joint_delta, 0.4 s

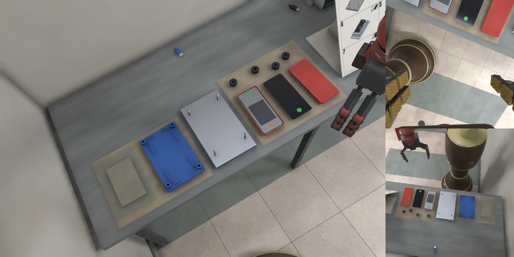R joints 70 7 23 107 -1 44 -66, 197 -463 258, -1 0 -100, -5 -100 0, 132. Torso joints 330. Base. Camera 236 -27 900, 33 -29 -90, -82 -55 -13

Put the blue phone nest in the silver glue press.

R394499525522504453651500 B500500500
